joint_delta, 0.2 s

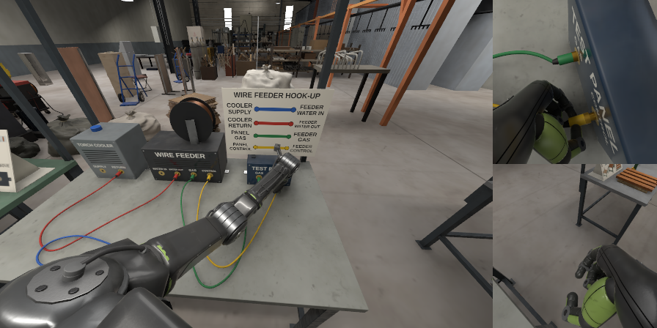R joints 34 82 -18 136 67 -84 104, 408 -310 250, 24 44 -87, 70 -70 -16, 12, tips 17 27 106, 17 67 108, 6 43 74, -10 40 66, -21 39 60. L joints 52 -1 -21 53 -1 -91 149, 676 159 45, 63 -26 -73, 38 -72 58, 3, tips 17 -33 106, 18 -58 108, 7 -45 62, -10 -43 55, -22 -42 51. Torso joints 436. Base. Camera 99 38 599, 70 37 -61, 47 -88 0

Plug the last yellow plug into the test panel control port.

R501498499500499498500500t500500500i500500500m500500500r500500499l500500500 L515499503468501517495497t503483491i504516490m500500500r500500500l501501500 B500500500
